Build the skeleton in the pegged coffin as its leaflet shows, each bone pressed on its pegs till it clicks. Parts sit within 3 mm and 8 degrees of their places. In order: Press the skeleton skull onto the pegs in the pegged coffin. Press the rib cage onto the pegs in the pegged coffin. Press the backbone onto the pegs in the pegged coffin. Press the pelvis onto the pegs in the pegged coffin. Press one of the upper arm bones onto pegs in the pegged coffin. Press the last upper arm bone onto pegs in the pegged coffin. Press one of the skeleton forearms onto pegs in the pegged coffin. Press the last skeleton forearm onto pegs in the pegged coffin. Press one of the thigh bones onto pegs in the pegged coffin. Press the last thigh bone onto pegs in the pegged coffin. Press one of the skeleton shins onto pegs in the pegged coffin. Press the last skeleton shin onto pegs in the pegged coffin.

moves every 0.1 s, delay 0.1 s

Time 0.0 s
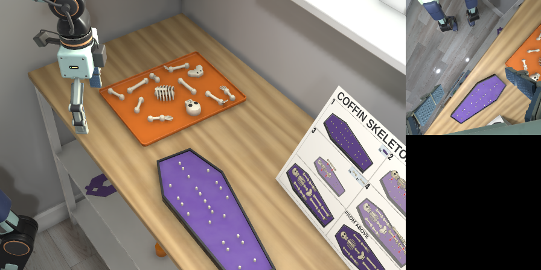C546 R437710475500600500506500600138e358601473

hold
B501500503
B504500513
B507501526
B510501538
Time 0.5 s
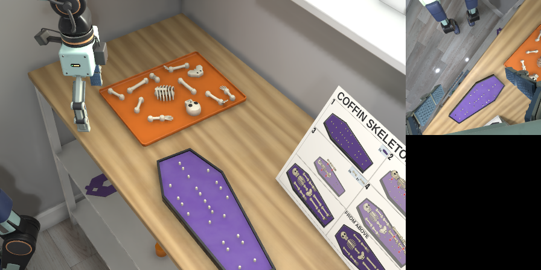C546 R437710478500600500504500600138e359601473

B514501549
B517502559
B518502567
B519502571
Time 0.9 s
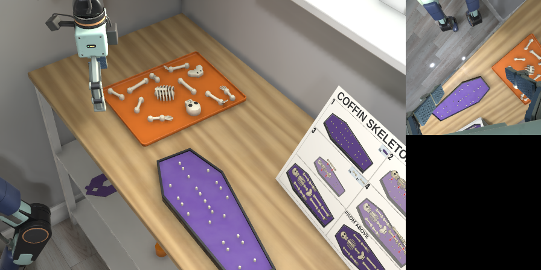C546 R441710495500600500488500599138e364601478

B521503575
B521503575
B521503576
B520502573
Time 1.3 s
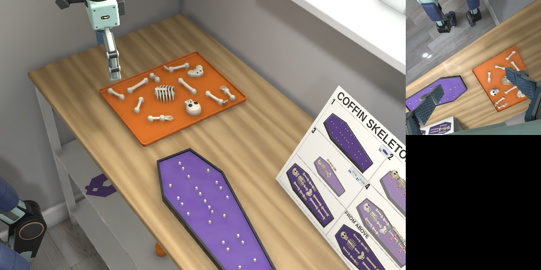C546 R442710521500600500466500594138e370601486

B518502567
B516502559
B514502551
B511501540
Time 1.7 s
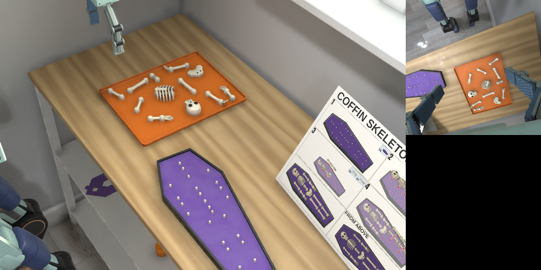C546 R437710543500600500448500586138e374601495

B508500528
B504500515
hold
hold
